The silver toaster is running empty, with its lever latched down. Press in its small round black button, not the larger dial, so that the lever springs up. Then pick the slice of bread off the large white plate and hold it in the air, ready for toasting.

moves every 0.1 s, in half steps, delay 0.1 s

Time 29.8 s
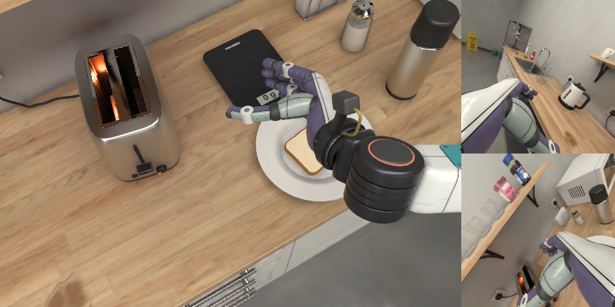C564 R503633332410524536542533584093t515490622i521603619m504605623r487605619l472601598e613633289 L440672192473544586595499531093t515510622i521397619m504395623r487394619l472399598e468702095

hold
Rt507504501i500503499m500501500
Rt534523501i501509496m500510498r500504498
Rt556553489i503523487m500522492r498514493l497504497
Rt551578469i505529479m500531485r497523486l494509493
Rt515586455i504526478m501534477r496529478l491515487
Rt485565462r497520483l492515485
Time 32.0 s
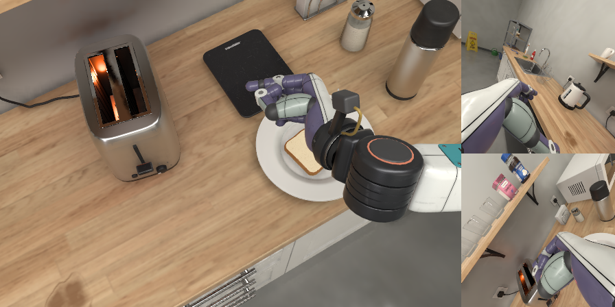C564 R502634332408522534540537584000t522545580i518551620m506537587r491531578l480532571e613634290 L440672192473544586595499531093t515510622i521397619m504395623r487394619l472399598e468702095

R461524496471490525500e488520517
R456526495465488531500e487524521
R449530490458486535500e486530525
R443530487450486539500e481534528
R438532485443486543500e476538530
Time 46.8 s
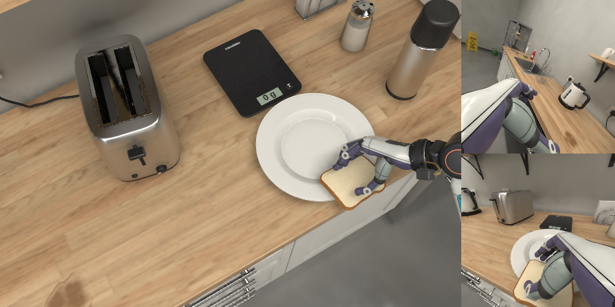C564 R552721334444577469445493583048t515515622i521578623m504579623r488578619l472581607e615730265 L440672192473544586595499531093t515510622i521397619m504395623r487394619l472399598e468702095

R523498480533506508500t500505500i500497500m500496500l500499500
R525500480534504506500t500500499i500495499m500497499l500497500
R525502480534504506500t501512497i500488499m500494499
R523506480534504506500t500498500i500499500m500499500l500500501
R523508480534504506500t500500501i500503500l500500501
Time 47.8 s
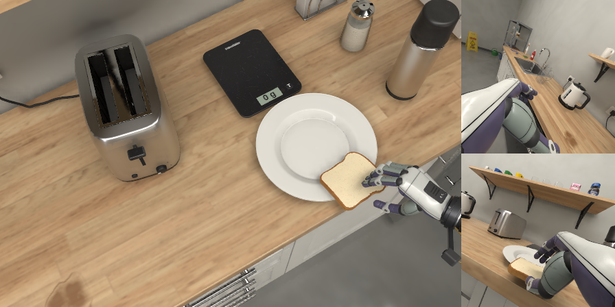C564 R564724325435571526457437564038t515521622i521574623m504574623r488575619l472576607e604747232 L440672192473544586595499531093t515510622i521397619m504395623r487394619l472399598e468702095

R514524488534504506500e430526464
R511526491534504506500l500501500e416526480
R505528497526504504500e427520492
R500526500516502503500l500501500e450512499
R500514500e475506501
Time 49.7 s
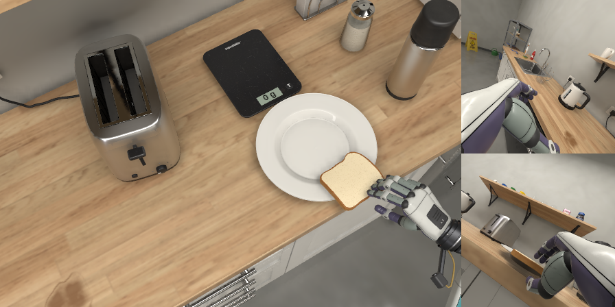C564 R566731325433556549463418543038t515521622i521574623m504574623r488575619l472576607e581755225 L440672192473544586595499531093t515510622i521397619m504395623r487394619l472399598e468702095

R475498521e453504536
R476496522e466502529
R477496520497500501500t500503500i500499500m500498500r500498500l500494501
R486496510t500506500i500496500m500495500r500495500l500490501
R497496501t500509500i500493500m500491500r500492500l500488500
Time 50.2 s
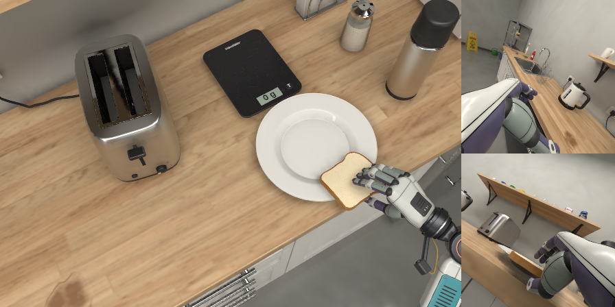C564 R559731331433556548464418544037t515522622i521574623m504573623r488574619l472575608e571756233 L440672193473544586595499531093t515510622i521397619m504395623r487394619l472399598e468702095

R503496497t500510500i500490500m500490500r500490500
R503496497t500510500i500489499m500492500r500489500l500495500
R503496497t500505500i500495500m500495500r500495500l500497500
R503496497t500504500i500496500m500496500r500496500
R503496497
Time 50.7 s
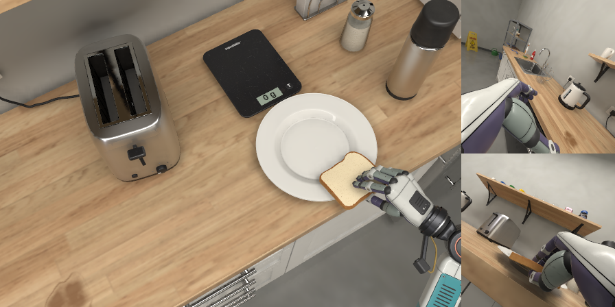C564 R559730331433556548464418544012t515534622i521561622m504561623r488561619l472562608e571756233 L440672192473544586595499531093t515510622i521397619m504395623r487394619l472399598e468702095

R503496499t500503499i500501500r500497500l500498500
R501496498t500504498i499500500m500498499r500495500l500495500
R500496500t500504499i500499500
R499490502
R499480504
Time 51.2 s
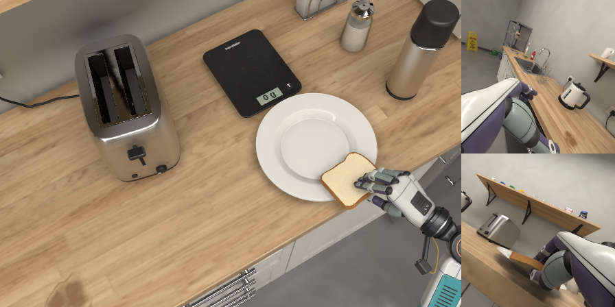C564 R560729330433556548464418544007t516537622i521561622m504559623r488556620l472557608e571756233 L440672192473544586595499531093t515510622i521397619m504395623r487394619l472399598e468702095

R496470505
R496462507m500499500r500499500
R495450511
R491442514t500501500
R488436517m500499500r500499500l500499500e509492547
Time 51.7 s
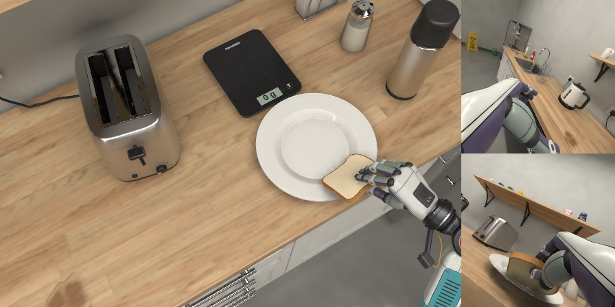C564 R559720332433556548464418544006t516538622i521560622m504558623r488554620l472556607e574755238 L440672192473544586595499531093t515510622i521397619m504395623r487394619l472399598e468702095

R485430521502500501500e508488557
R484424526m500499500e512484562
R483422528m500499500e515480567
R483428528
R481436528m500499500
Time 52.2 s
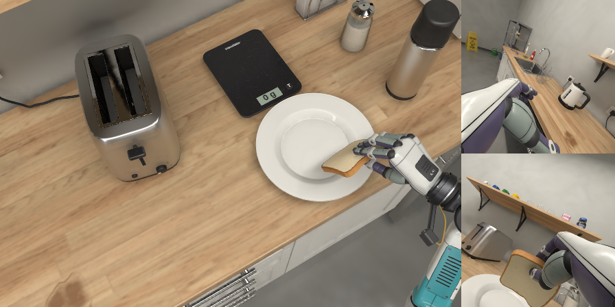C564 R554701338433556548463418544006t516538622i521560622m504557623r488553620l472555607e578752254 L440672192473544586595499531093t515510622i521397619m504395623r487394619l472399598e468702095

R482444524r500499500l500499500
R485452521
R490462518i500499500
R491470514
R495482509
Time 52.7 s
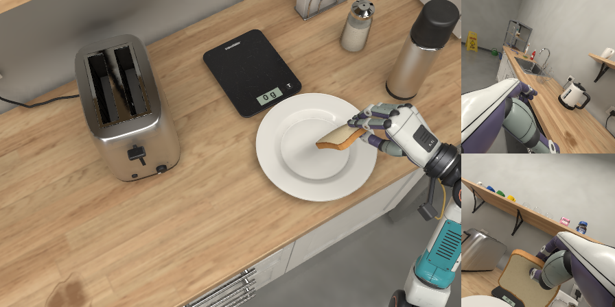C564 R550687345433556548464418544005t516538622i521560622m504557623r488552620l472554607e581745267 L440672192473544586595499531093t515510622i521397619m504395623r487394619l472399598e468702095

Rm500499500
hold
hold
hold
hold
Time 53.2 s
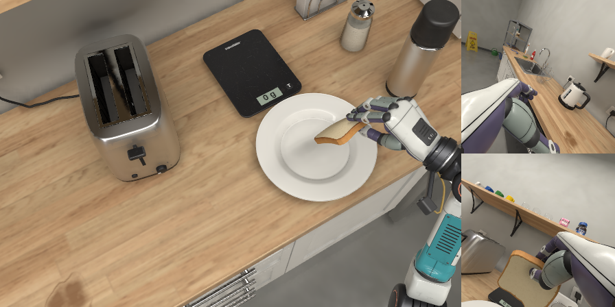C564 R549684346433556549464418544005t516538622i521560622m504556623r488552620l472554607e581744269 L440672192473544586595499531093t515510622i521397619m504395623r487394619l472399598e468702095

hold
hold
hold
hold
hold
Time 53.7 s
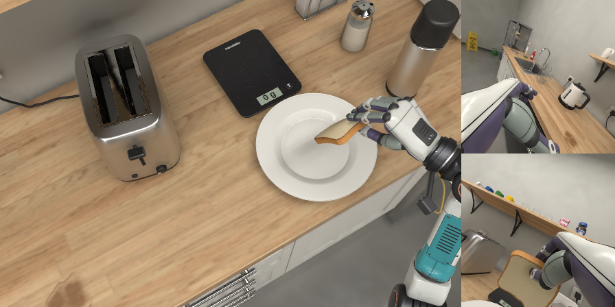C564 R549684346433556549464418544005t516538622i521559622m504556623r488552620l472554607e581744269 L440672193473544586595499531093t515510622i521397619m504395623r487394619l472399598e468702095

hold
hold
hold
hold
hold
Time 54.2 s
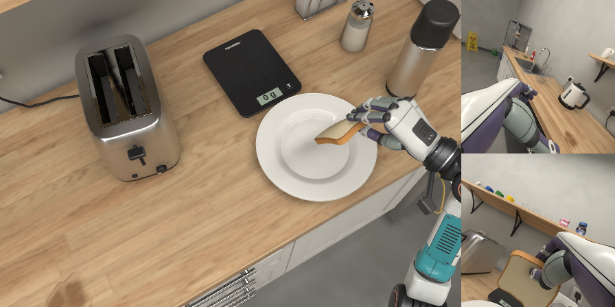C564 R549685346433556549464418544005t516538622i521559622m504556623r488552620l472554607e581744269 L440672192473544586595499531093t515510622i521397619m504395623r487394619l472399598e468702095

hold
hold
hold
hold
hold
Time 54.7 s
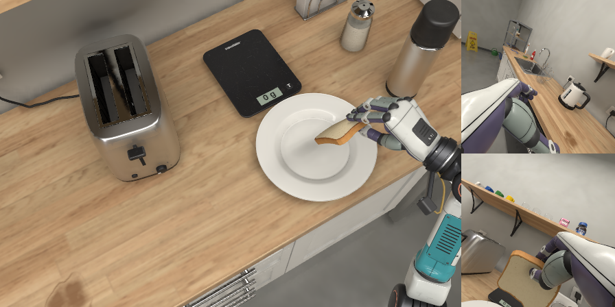C564 R549685346433556549464418544005t516538622i521559622m504556623r488552620l472554607e581744269 L440672192473544586595499531093t515510622i521397619m504395623r487394619l472399598e468702095

done
